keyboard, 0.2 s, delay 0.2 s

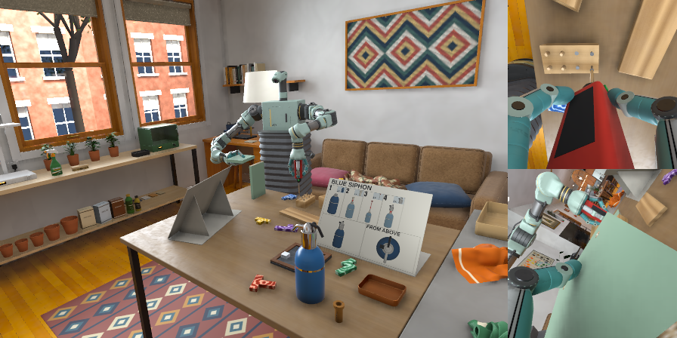R -97 478 2029, 79 0 -61, 0 100 0, 8, tips 0 -21 145, 4 6 145, -5 6 142. L 213 515 1757, -1 100 0, -14 -1 -99, 40, tips 0 26 145, 26 -15 145, -24 -14 145. Base. Camera 705, -2 26 97, 100 7 0

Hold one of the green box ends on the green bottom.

R> z38 L> r7 x15
